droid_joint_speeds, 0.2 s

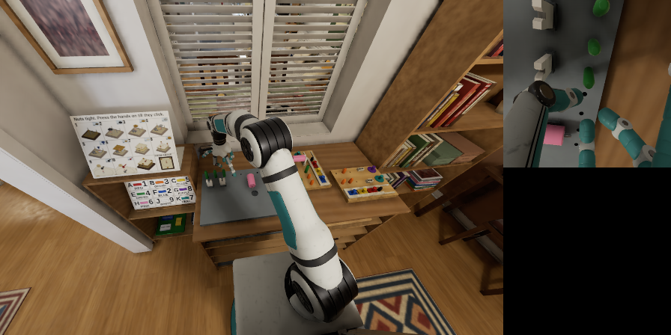R joints -21 44 75 1 60 66, 675 254 136, 0 0 -100, 71 -70 0, 26, tips 0 -21 146, 112 -37 129, 12 17 147, -12 17 146, -113 -36 129. Torso joints 644. Base. Head -8 48. Camera 35 202 809, 65 -11 -75, -14 -99 2

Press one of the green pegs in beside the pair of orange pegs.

[-0.04, 0.13, -0.05, 0.00, -0.07, 0.04, 0.84, 0.000, 0.000, 0.000, 0.000, 0.000, 0.000, 0.000, 0.000, 0.000, 0.000, 0.000, 0.000, 0.000, 0.000, 0.000, 0.000, 0.000, 0.000, 0.00, 0.00, 0.00]
